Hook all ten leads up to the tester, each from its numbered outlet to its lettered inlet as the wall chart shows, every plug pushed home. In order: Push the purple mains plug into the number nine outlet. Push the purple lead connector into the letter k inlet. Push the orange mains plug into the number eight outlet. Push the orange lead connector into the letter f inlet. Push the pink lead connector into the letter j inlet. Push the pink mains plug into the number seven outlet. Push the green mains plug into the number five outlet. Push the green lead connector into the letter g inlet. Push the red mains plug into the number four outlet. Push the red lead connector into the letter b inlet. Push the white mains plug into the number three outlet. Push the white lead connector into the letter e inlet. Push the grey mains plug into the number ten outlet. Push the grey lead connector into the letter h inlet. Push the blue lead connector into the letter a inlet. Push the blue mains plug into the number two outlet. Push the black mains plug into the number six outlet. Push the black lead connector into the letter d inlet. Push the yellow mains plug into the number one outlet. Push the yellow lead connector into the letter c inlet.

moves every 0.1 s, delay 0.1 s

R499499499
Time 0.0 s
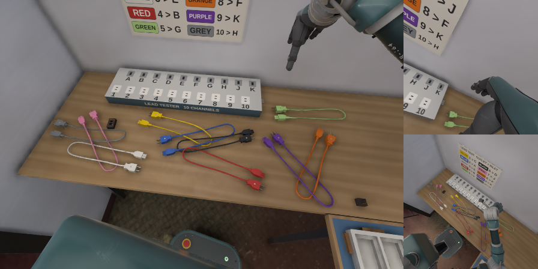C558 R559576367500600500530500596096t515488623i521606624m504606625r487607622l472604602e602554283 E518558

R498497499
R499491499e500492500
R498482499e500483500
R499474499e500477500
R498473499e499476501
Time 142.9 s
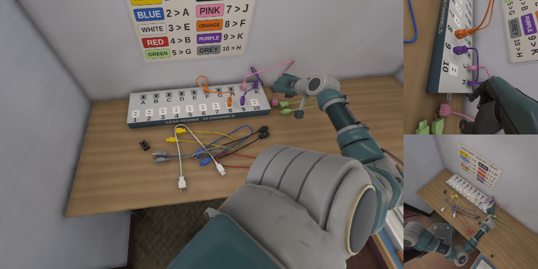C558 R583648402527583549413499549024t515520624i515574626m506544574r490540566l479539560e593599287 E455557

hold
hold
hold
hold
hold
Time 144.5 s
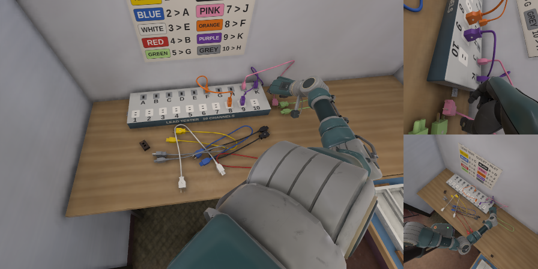C558 R585661411525582552410500543017t515525624i515570626m506544574r490540566l479539560e586602298 E455557

R501519494t500507498i501492498m500500499r500500499l500500499
R500512492t501514497i502485496m500500497r500500497l500500498
R499506494t500497501i500503501m500500501r500500501l500500501
Rt501493502i499508502m500500502r500500501l500500501
Rt502491502i499509502m500500502
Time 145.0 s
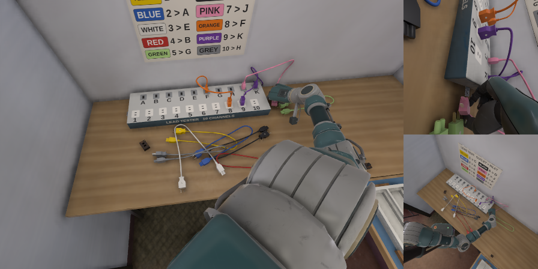C558 R586668410524582552409499542007t513531623i516563625m506543573r490540565l479539559e582605300 E455557

Rt503492502i499508501
hold
hold
Ri500503500
Rt500506500i500497500
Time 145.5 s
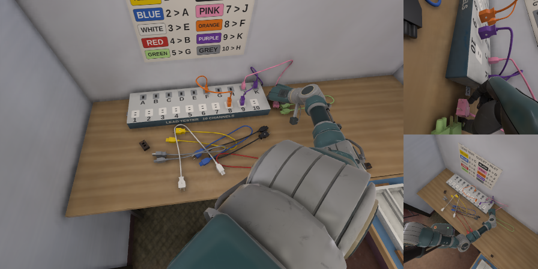C558 R586668410523582552409499542019t515522625i515569626m506543574r490540566l478539560e582605300 E455557

Rt500510499i501493499
Ri501493500
Rt500508499i501494500
Ri501495500
Rt500504500i501494500
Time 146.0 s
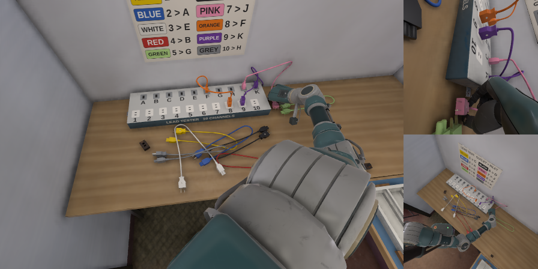C558 R586669409523582552409499542004t515533624i515561626m506543574r490540566l478539560e582605300 E455557

Rt500504500i501494500
Rt500503500i501494500
Rt500499500i501493500
Rt500508497i501491497
Rt502520493i503481492m500500497r500500497l501500498
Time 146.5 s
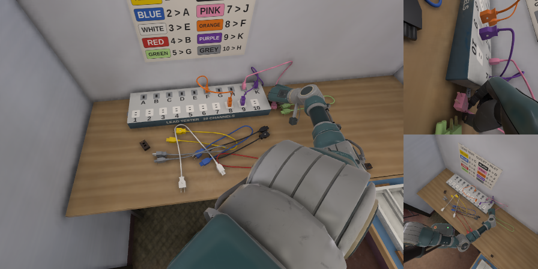C558 R586669409524582552409500542001t515533625i516555626m506543574r490540566l478539560e582605299 E455557

Rt503529489i504475488
Rt502517494i503486494m500500497r500500497l501500497
Rt502512496i502490496m500500497r500500497l501500497
Rt501511496i500488495m500500497r500500497
Rt500514494i499485493m500500497r500500497l500500498
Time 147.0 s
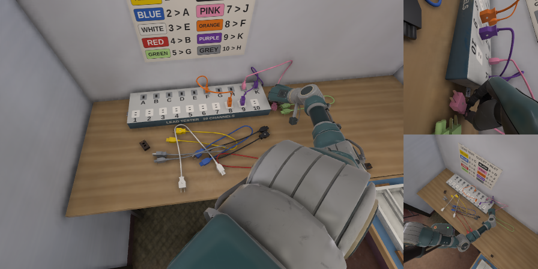C558 R586668409524582552409500542000t516541623i519551625m506543570r490540562l479539556e582605299 E455557

Rt501512496i501487495m500500497r500500497l500500498
Rt502510497i501489496m500500497l500500498
Rt500513495i498487494m500500497r500501497l500501498
Rt502511496i501489495m500500497l500501498
hold
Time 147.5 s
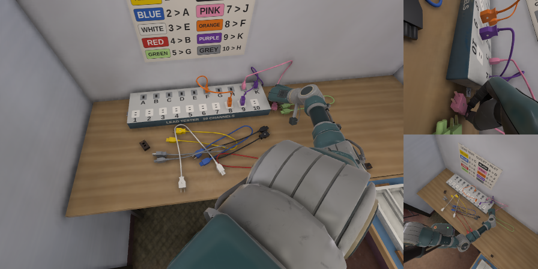C558 R586669409524582552409500542000t514541624i517550625m506544565r491540558l479540553e582605299 E455557

Rm500501498r499501499l500501499
Rl500501499
Rt502508497i502492497m500501500l500501500
Rt502497500i500504500m500500502r500500502l501499503
Rt501483501i499519501m500499508r500499506l500499504
Rt501479501i498523500m500500506l501498506
Rt501478501i498520500m500500504l500499505
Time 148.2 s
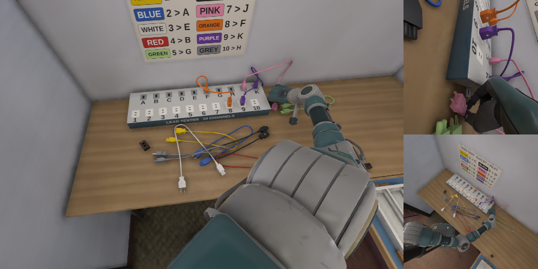C558 R586669409524582552409500542003t515534624i517560625m506544568r490541560l478540555e582605299 E455557

Rt501483500i499514500m500500502r500500502l501499504
Rt500493500i499510500m500500502r500500502l500500502
Rt500498500i499508500m500500502r500500502
Rt500503500i500508500m500500502r500500502
Ri500508500m500500502r500500502
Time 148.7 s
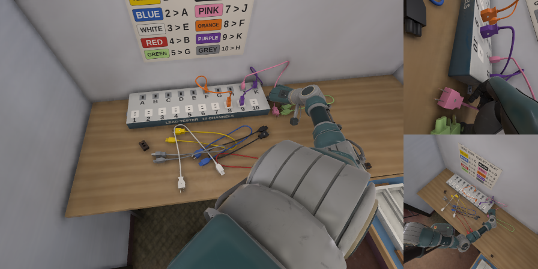C558 R586669409523582552409500542027t515516624i515573625m506544572r490540564l478539559e581605299 E455557

Rt500503500
Rm500500502
R493492500
R492482501i500507500
R491474501501499499500
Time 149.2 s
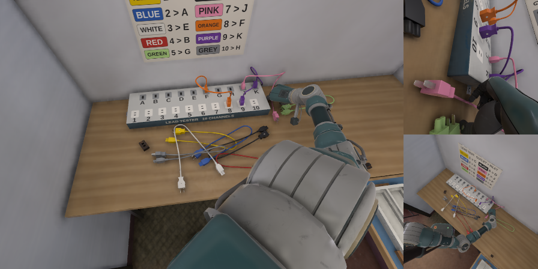C558 R586668409523582552409499542025t515519624i515574625m507544574r490540566l478539559e581605299 E455557

R492472500
R496474500i500501500
R498474501i500497500
R498480500i500495500
R498489499i500495500
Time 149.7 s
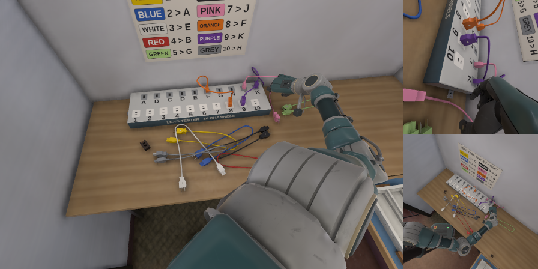C558 R584654410524582553409500541027t515519624i515578625m506544574r490540566l478539559e587601297 E455557

hold
hold
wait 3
R500499498
hold
hold
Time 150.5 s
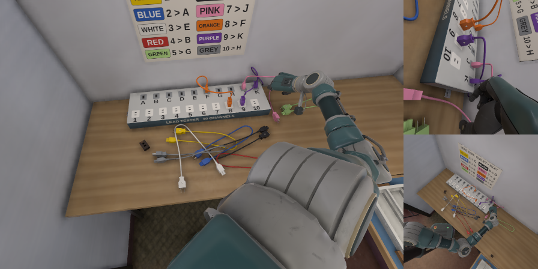C558 R584653410524582553409500541025t515519624i515575625m507544574r490540566l478539559e588600296 E455557

hold
R500477492
R501455484
R502442480
R502444479e519480484
R501445481
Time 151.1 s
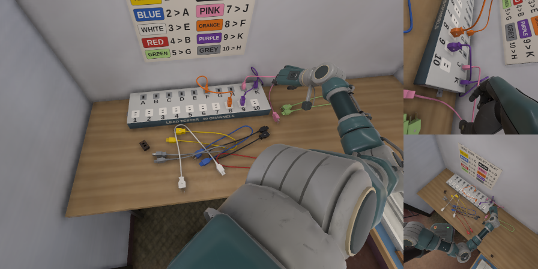C558 R585638405524582553409500541025t515519624i515575625m507544574r490540566l478539559e594595290 E455557

R501446481
R501445481e506492494
R502445481e502497498
R501445481
R501449483e503493503
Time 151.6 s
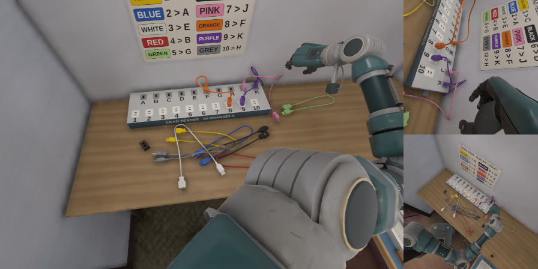C558 R586610396524582553409500542025t515519624i515575625m507544574r490540566l478539559e600589284 E455557

R500467489e501496505
Re499500505
hold
hold
R499500499500499499500
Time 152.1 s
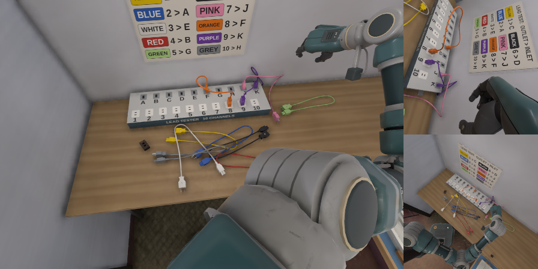C558 R587596391524582553409499542025t515519624i515575625m507544574r490540566l478539559e601588284 E455557

hold
R499499499500500500500 B498498500
B494492500
B487483500
B480473500
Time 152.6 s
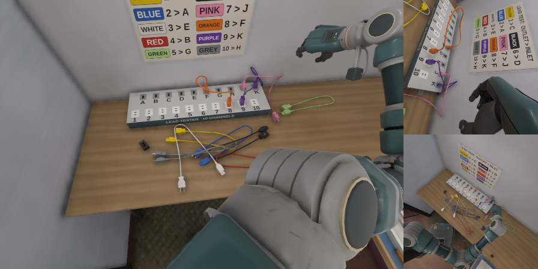C558 R587595391524582553409500541025t515519624i515575625m507544574r490540566l478539559e602588284 E455557

B475466500
B472461500
B470458500
B469458501
B471460501
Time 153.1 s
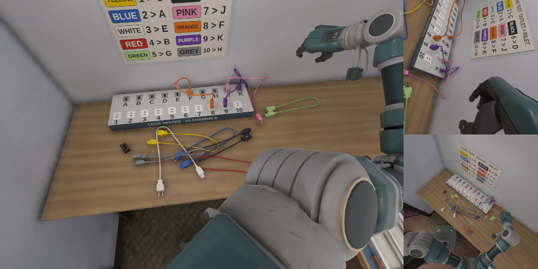C558 R587596391524582552409500541025t515519624i515575625m507544574r490540566l478539559e601588284 E455557

B474465500
B479471500
B485480500
B492489500
hold
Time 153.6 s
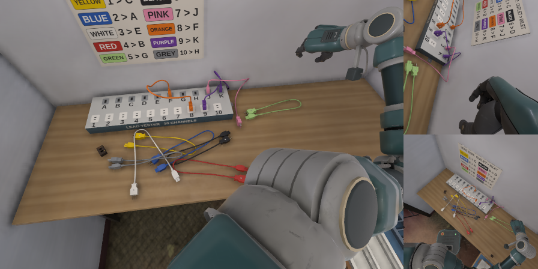C558 R586596391523582553409499541025t515519624i515575625m507544574r490540566l478539559e599588284 E455557

hold
hold
hold
hold
hold
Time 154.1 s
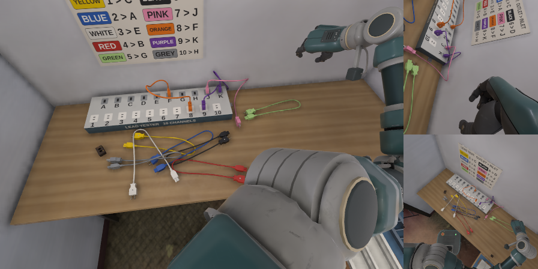C558 R587595391524582553409500541025t515519624i515575625m507544574r490540566l478539559e601588284 E455557

hold
hold
R482515504497498501500
R465532509493495503500
R457541512491494504500
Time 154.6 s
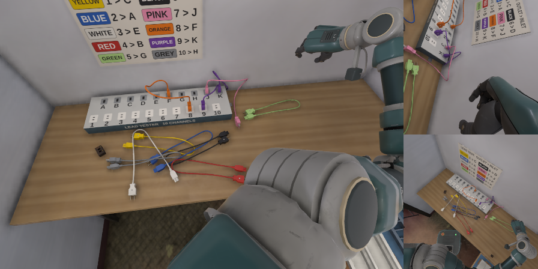C558 R585598392523583552409500540025t515519624i515575625m507544574r490540566l478539559e600588285 E455557

R457541512491494503500
R459542511492494503500
R461543510493494503500
R463545509493495503500e491501521
R464545509493495503500
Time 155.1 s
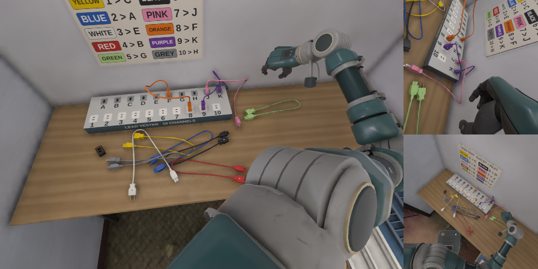C558 R564620397513591540405500530025t515519624i515575625m507544574r490540566l478539559e597589294 E455557

R465547508493495502500
R465547508493495502500
R466548508493495502500
R469545508494495502500
R480528504
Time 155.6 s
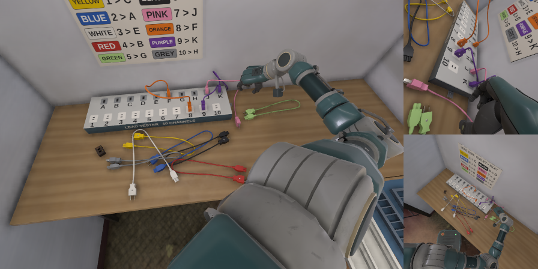C558 R545645401507596528402501522025t515519624i515575625m507544574r490540566l478539559e589591307 E455557

R492509500
hold
hold
hold
R500500499
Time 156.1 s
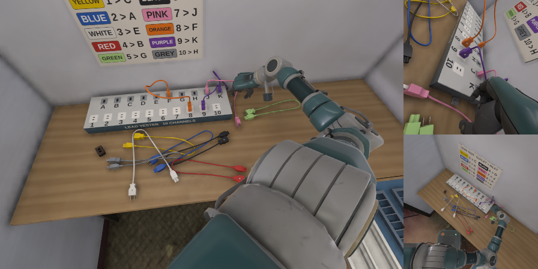C558 R540653402505596526402500519025t515519624i515575625m507544574r490540566l478539559e585593310 E455557

R501495487499499500500
R503487465497498501500
R505480447497497501500
R506478441497496501500
R505478442496496500500
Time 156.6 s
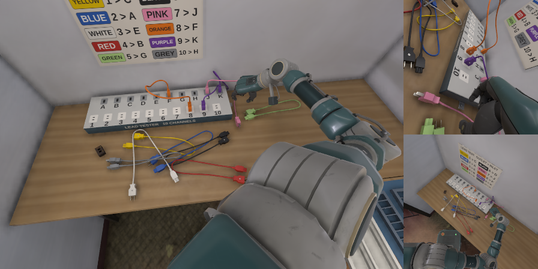C558 R542648390504597523401500517025t515519624i515575625m507544574r490540566l478539559e591592301 E455557

R504479444495495500500
R503481448493494500500e514493468
R502485454492493501500e509494477
R499493466490491501500e500503491
R496505482488489501500e494507510
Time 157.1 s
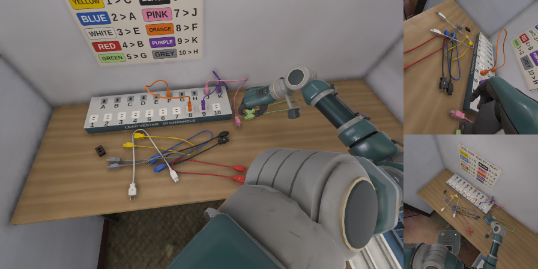C558 R544638363501599515400500508025t515519624i515575625m507544574r490540566l478539559e600590283 E455557

R492515504488488500500
R490523527489490500500
R489525540491492500500
R490523543494494500500
R491518540496495499500
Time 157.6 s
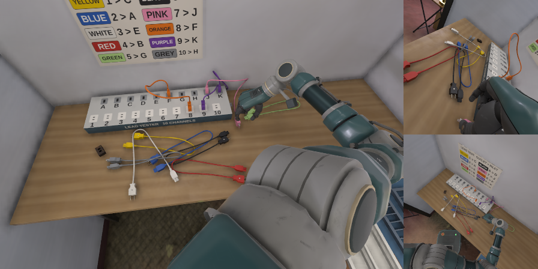C558 R541646367500600495401499490025t515519624i515575625m507544574r490540566l478539559e594590300 E455557

R495510525498497499500
R498503509
R500500498500500500500
hold
hold
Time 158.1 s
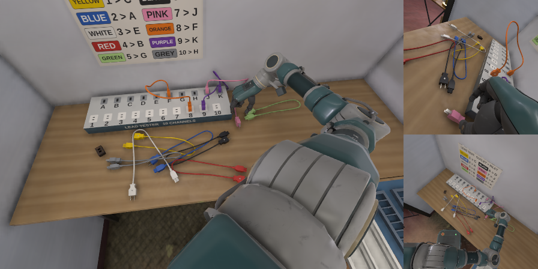C558 R539651378501600491401500485025t515519624i515575625m507544574r490540566l478539559e586588313 E455557

R499513501t500501500i500499500
R499526502t500504500i500496500
R499531502
R499528501501500500500t500504500i500496500
R500523497t500504500i500496500
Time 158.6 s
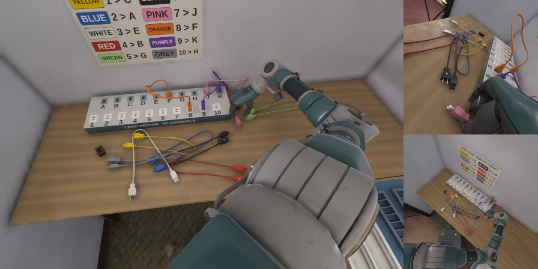C558 R539660379501600491401500485021t515522624i515572625m507544574r490540566l478539559e582592314 E455557

R500517493t499502500i500498500
R501509494t500511498i501489498m500500498r500500498l501500499
Rt500501500i500499500m499500500r501500500l501500500
Rt501511498i501490498m500500498r500500499l500500499
Rt499496501i499504501m500500501r500500501l500500501
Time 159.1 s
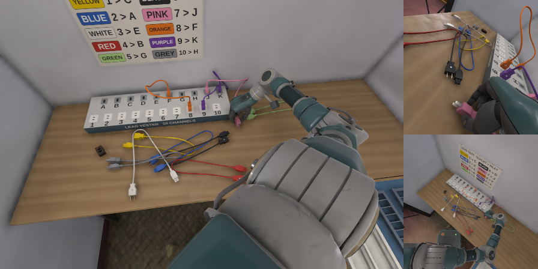C558 R538667378500600492401499485009t515530623i516564624m506544573r490540565l479539559e580596314 E455557

Rt500499501i500501501
R501504497499501498500t499500501i499500501
R500505496t500504500
Rt500505500i500495500
Rt500505500i500496500
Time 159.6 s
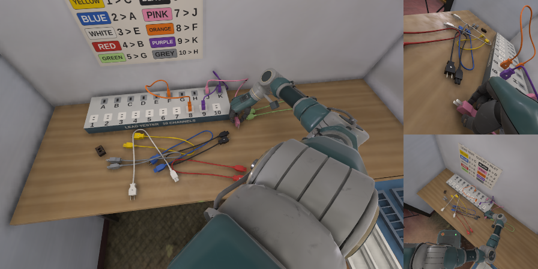C558 R538667378501600493401500486008t515531624i515563625m506544574r490540566l479539560e580596314 E455557

Rt500504500i501495500
R501506496498500498500t500503499i500496499
Rt501511496i502488496m500500498r500500498l500500498
Rt502519492i503481492m500500497r500500497
Rt503525490i505477490l501500497
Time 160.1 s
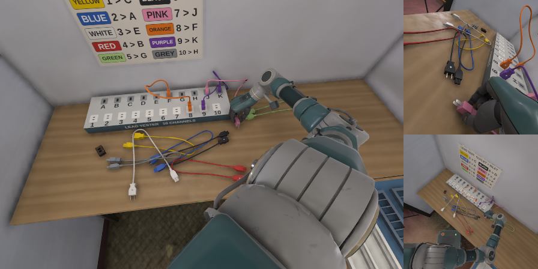C558 R538667378501600493401499486003t515534624i516560625m506544574r490540566l479539559e580596314 E455557

Rt503526489i505475488m500500497r500500497l501501497
Rt503526489i505475488m500500497r500500497
Rm500500497l500500498
Rm500500497r500500497l500500498
Rm500500497l500500498
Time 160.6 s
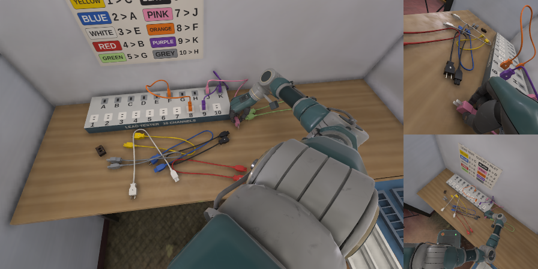C558 R538667378501600493401500486002t515535624i516559625m507544569r490541563l479540556e581596314 E455557

hold
R503503496i505475488m500500497r500500497l500501498
R503488495
R502471495
R500457496m500501498r499501497l500501498
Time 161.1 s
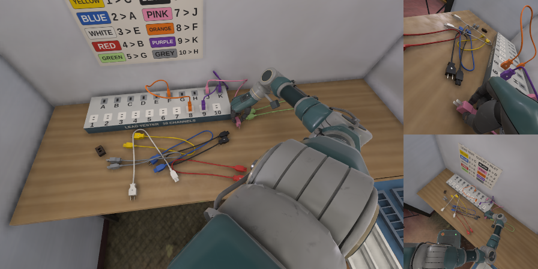C558 R539664377502600491401501486002t515535624i516559625m507544565r490541559l479541553e581595313 E455557

R499455495e515478499
R499456495e513479499
R500457496e511482499
R500458496r500501499
R500460496
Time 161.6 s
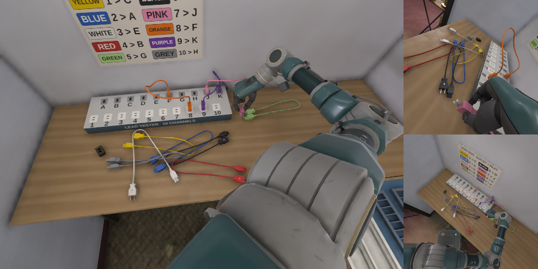C558 R539642376502600491401501486002t515535624i516559625m507545563r490542557l478542551e589585312 E455557

R499474497
R499490498
hold
hold
hold
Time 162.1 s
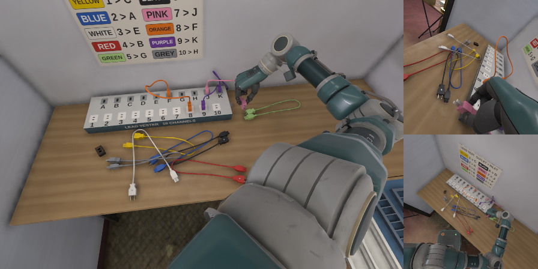C558 R538633375502600491401501486002t515535624i516559625m507545563r490543556l478542551e591582311 E455557

R500499498
hold
R501499496501501499500
R507496482505508495500
R514492468509516490500
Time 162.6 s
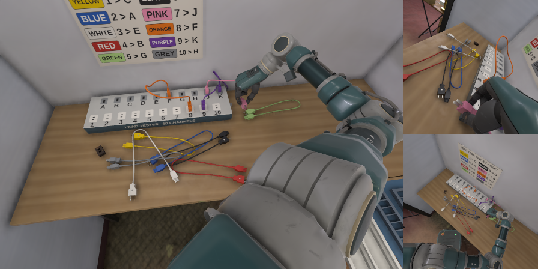C558 R539633374503600492401502488002t515535624i516559625m507545563r490543556l478542551e591583310 E455557

R518491460511521486500
R518493462510522484500
R516501470508522484500e508510459
R514507479505522484500e502511472
R512513486503522483500e500506485
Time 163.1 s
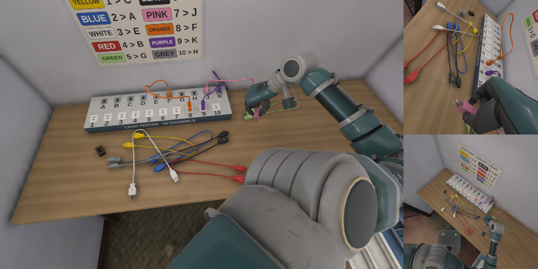C558 R549631358528596504407526526002t515535624i516559625m507545563r490543556l478542551e600588287 E455557

R512517490502522482500
R511522496501522483500
R510525502499522483500
R508529513497522484500
R507531524496522484500
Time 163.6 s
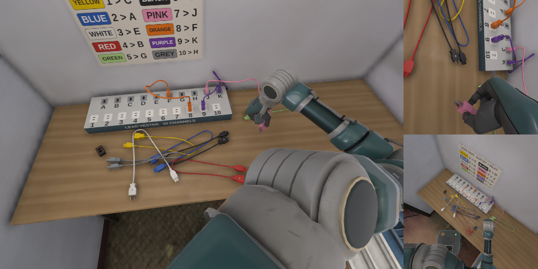C558 R557641356555583489436550558002t515535624i516559625m507545563r490543556l478542551e600589286 E455557

R505531535496522485500
R504529540495521487500
R504519530497514491500
R502507513499506496500
hold
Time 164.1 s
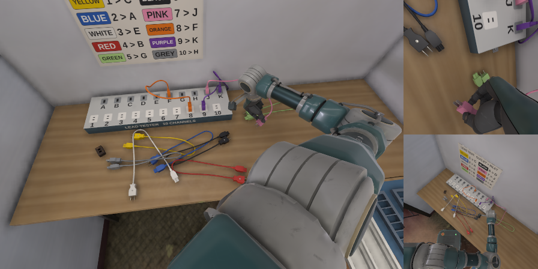C558 R560654370564567464471565570002t515535624i516559625m507545563r490543556l478542551e589587309 E455557

hold
hold
hold
hold
R499500499
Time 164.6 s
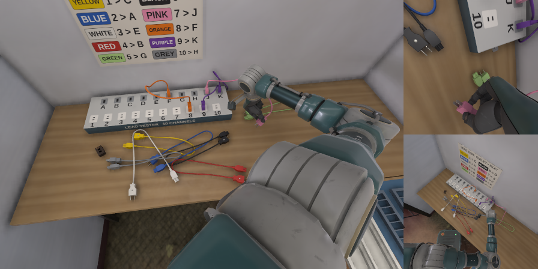C558 R560654370564568464471565570002t515535624i516559625m507545563r490543556l478542551e589588310 E455557

R499500499t505526489
hold
hold
hold
R500506499
R500512499
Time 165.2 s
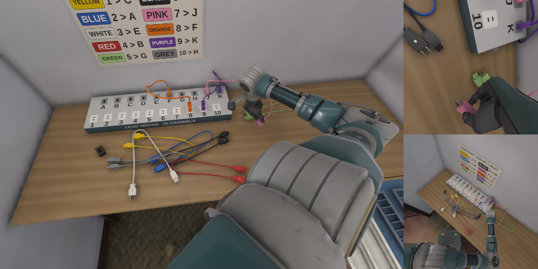C558 R560654370564568464471565570002t516535624i516559625m507545563r490543556l478542551e588588311 E455557

R500515499
R500515499
R500515499
R500514498
R500508498
